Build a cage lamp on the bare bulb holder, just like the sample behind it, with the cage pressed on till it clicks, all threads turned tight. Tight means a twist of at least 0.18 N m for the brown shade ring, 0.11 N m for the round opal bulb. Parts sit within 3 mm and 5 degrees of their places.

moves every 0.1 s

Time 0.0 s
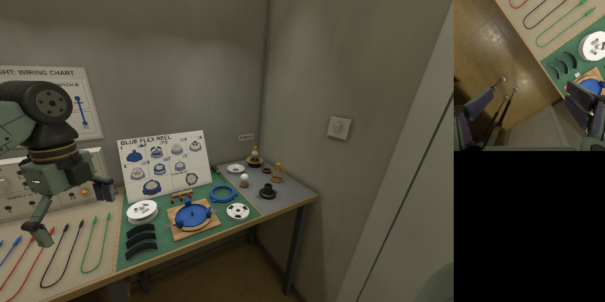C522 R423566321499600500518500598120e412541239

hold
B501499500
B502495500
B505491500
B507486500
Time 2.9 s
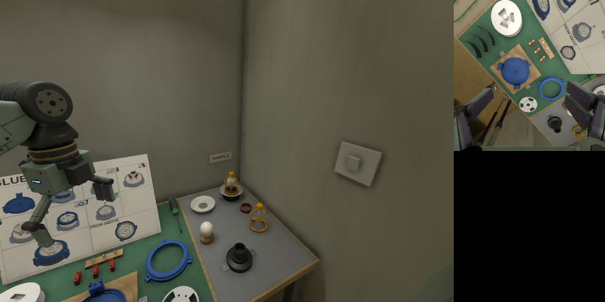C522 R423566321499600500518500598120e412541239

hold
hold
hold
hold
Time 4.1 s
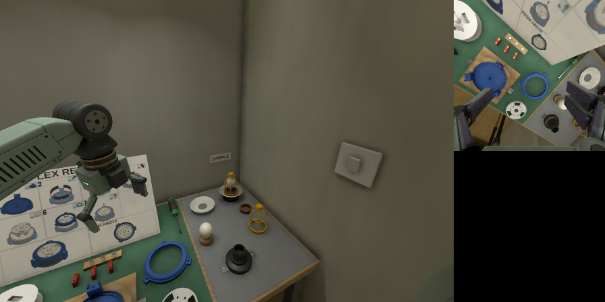C522 R434575340499599514543488589120e410547251

R525521541509516503500
R524522541510516504500
R524522541510516505500e500517526
R525521541510517505500
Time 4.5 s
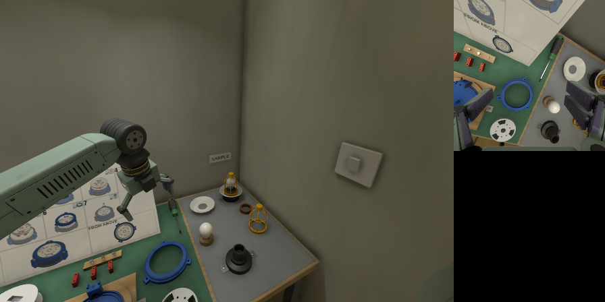C522 R445585358498596528564480574120e410553263

R525522542510517505500
R524522540510515506500
R524523541510516507500
R525524541510516507500
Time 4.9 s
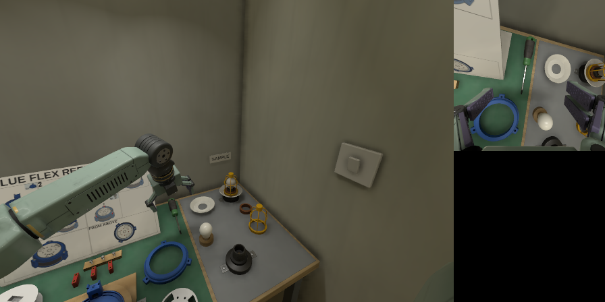C522 R454593374498592539580478556120e413559275

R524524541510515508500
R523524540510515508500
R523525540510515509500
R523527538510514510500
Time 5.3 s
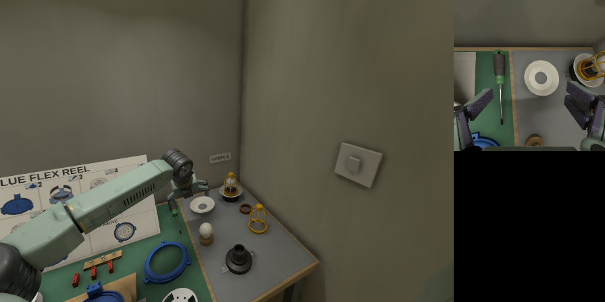C522 R466605394498585553594484530120e418564287

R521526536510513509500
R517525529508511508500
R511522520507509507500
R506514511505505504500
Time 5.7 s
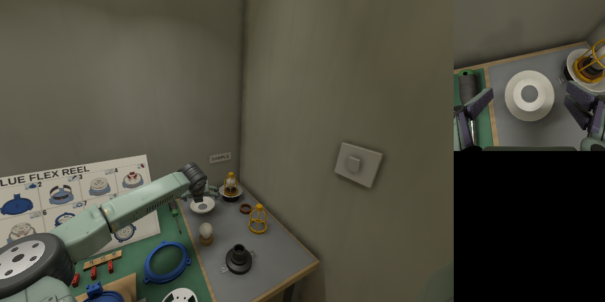C522 R474616406497578562599494512120e422570295

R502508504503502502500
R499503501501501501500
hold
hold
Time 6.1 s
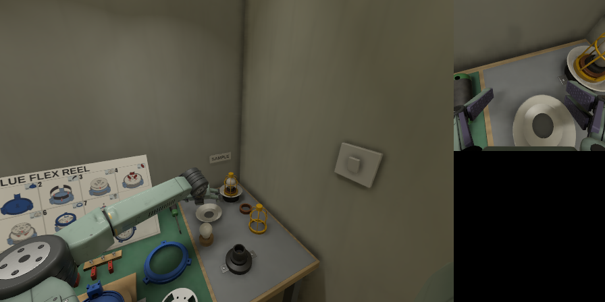C522 R474618407497577564599495510120e422571295

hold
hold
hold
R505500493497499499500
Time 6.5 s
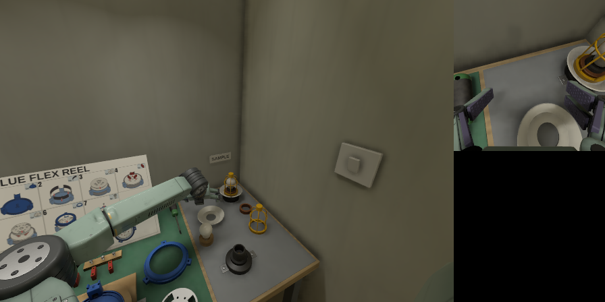C522 R474618407497577564599495510120e422571295

R511500484493499499500
R516500476488499499500
R518501472486498498500
R515501477488498499500
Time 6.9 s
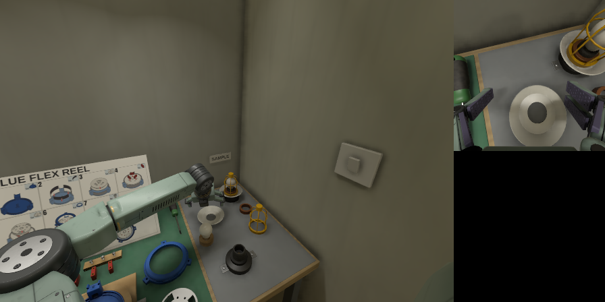C522 R480618398498585552599494513120e424568296

R510500485492499499500
R505500493
R502500498498500500500
hold
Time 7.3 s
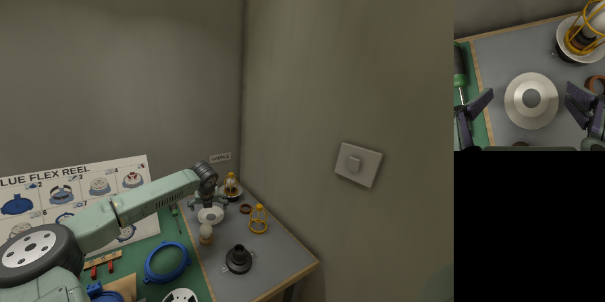C522 R483618394498589546599495514120e425567297

R500500500
hold
hold
R501501498497501499500
R503502495494501499500
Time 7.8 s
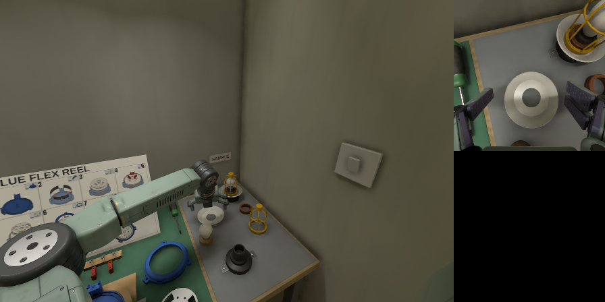C522 R483618393499590544599495514120e426567298

R504501494492501499500
R504501495492501499500
R503500497
R501500499
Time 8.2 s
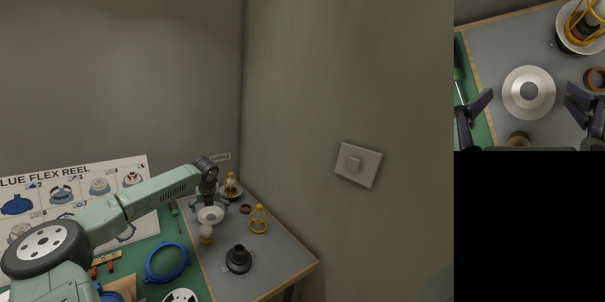C522 R485619392500594535599495513120e428566300

hold
hold
R500504501
R501508502
R501513503
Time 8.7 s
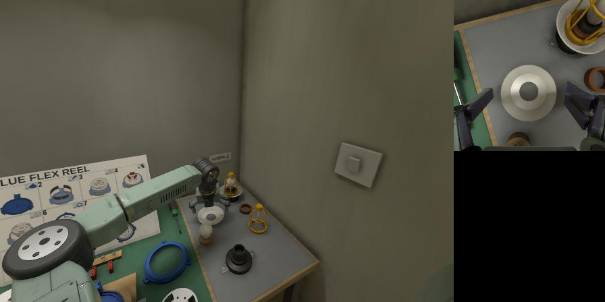C522 R485620392500594535599495513120e428567300

R500515502
R500513501
R500509500
hold
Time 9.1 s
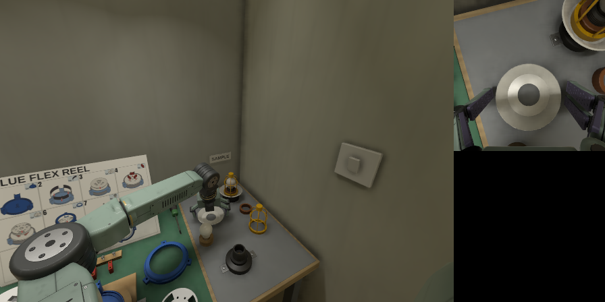C522 R485626392500594535599495513120e428570301

R500502500
hold
R500500500499500500487
hold
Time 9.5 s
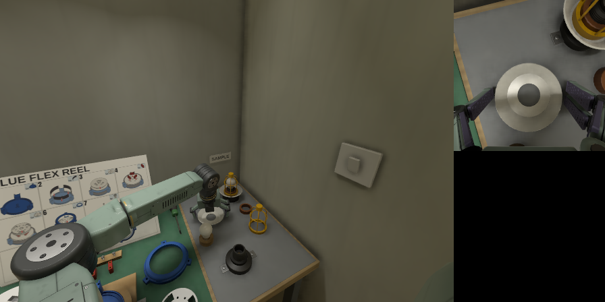C522 R485626392500594534599495513117e428570301

hold
hold
hold
hold
R500500500501500500497
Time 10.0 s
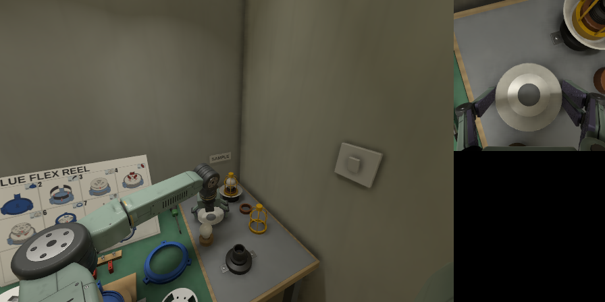C522 R485626392500594534599495513110e428570301

hold
R500500500500500500500
hold
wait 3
R500495500
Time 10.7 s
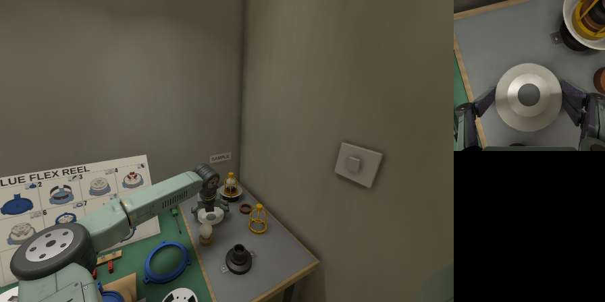C522 R485626392500594535599495513110e428570301

R501487499500501500500
R504473498500502500500
R509460495500503500500
R518457489500503500500
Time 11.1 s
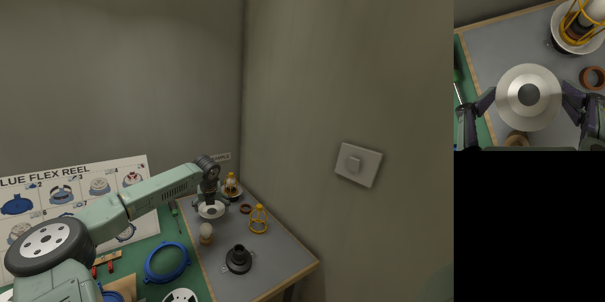C522 R487615391501594535599495511110e429565300

R527461483500503500500
R533470476499503500500
R535478471499503500500
R534486465500504500500e503490498
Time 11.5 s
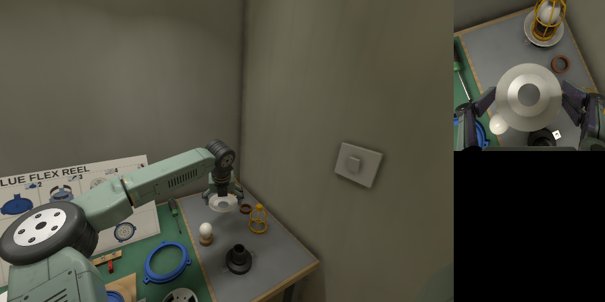C522 R498602383503594534600495507110e432556300

R529493459500504500500e499494496
R521500455499503500500
R515505452499503500500
R509511451499503499500
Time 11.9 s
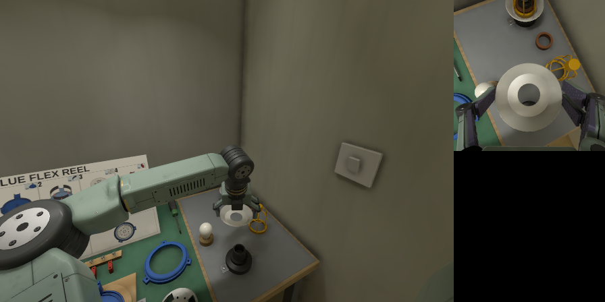C522 R511600362504594535600495501110e430553297

R503515454499503499500
R500517464499503500500
R499518475499502500500
R499514487
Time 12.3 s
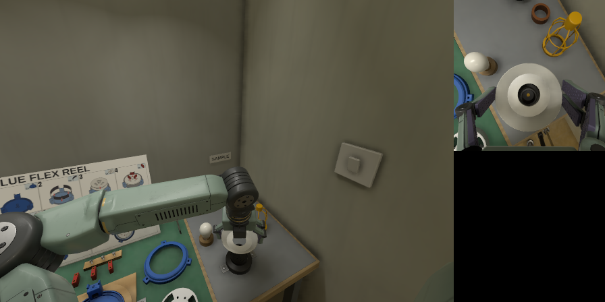C522 R511607346506594534600495497110e424555291

R500508494499501500500
R500503499
hold
hold
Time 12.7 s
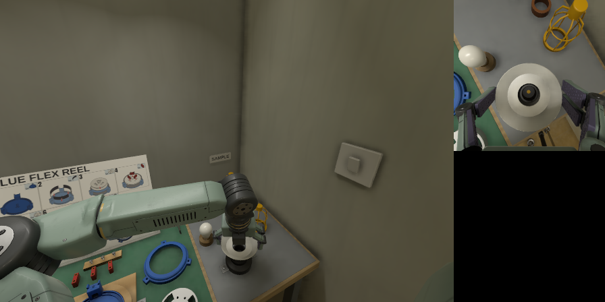C522 R511609344506594534600495496110e424556291

hold
R500504500
R500508500
R501513500
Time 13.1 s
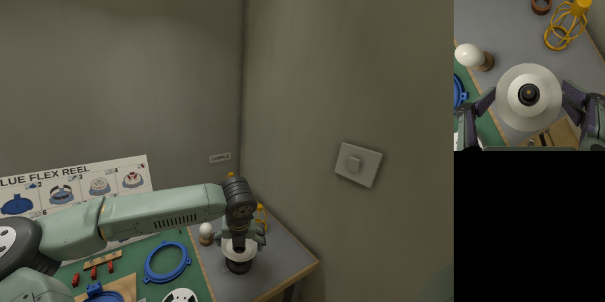C522 R511612345506594534600495496110e424556291

R500517500
R500517500
R500514500
R500510500
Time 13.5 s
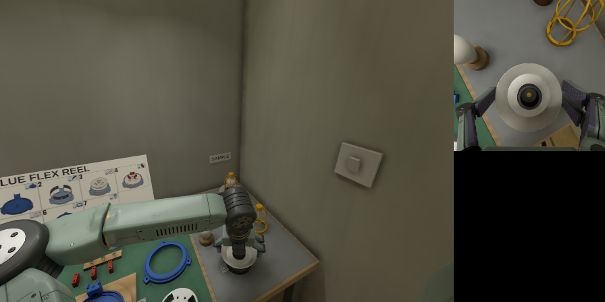C522 R512619345506594534600495496110e423559292

R500506500
hold
hold
R500500500500500500510
hold
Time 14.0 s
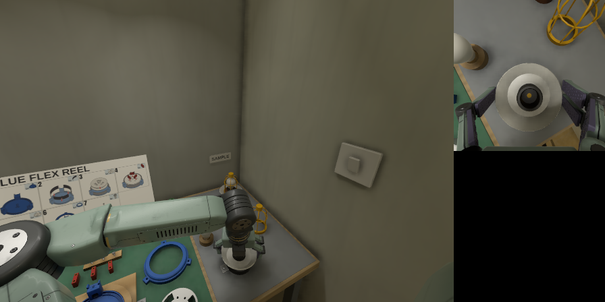C522 R512620345506594534600495496110e423560292

hold
hold
hold
R500495500
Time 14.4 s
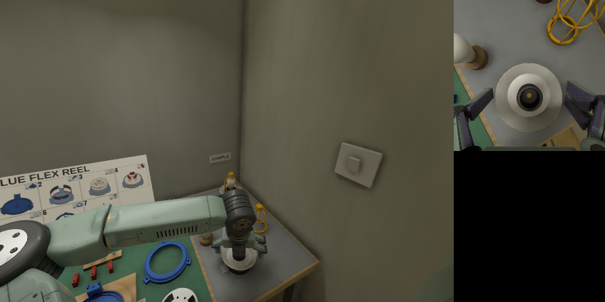C522 R512620345506594534600495496120e423560292

R500488500500499500497
R499476501499496499500
R498465505497492498492
R496460514494489497500e508487503
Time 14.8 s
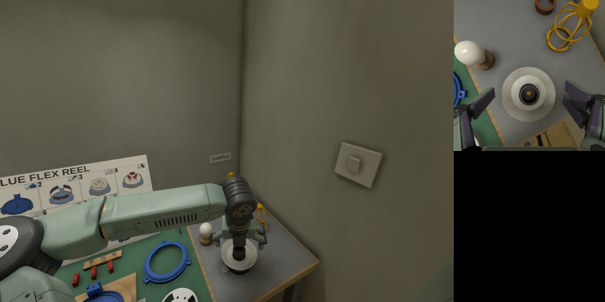C522 R511610345506594532600493502114e424555291

R493461525493486496490e513488508
R491472537493484497500e516490513
R492484545493484498490e520494519
R496495550493484498500
